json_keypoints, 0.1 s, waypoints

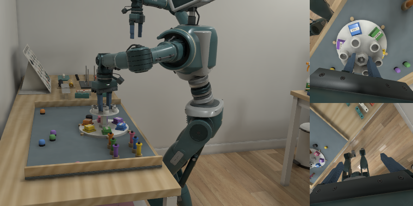R 378 -174 389, 0 0 -100, 0 -100 0, 110. L 321 347 116, 0 0 -100, 44 90 0, 33. Base. Camera -329 1688 557, 29 -92 -27, -95 -31 4
{"right": {"points": [378.5, -173.6, 509.1, 378.4, -108.6, 389.0, 378.5, -238.6, 389.1]}, "left": {"points": [320.7, 346.7, 235.7, 332.5, 371.2, 115.8, 309.2, 323.2, 115.6]}, "base": [0.0, 0.0, 0.000]}

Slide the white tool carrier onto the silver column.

{"right": {"points": [378.3, -173.7, 509.0, 378.3, -108.7, 389.0, 378.3, -238.7, 389.0]}, "left": {"points": [321.2, 347.0, 227.2, 330.4, 366.9, 107.2, 311.3, 327.6, 107.1]}, "base": [-0.4, 0.3, 0.000]}
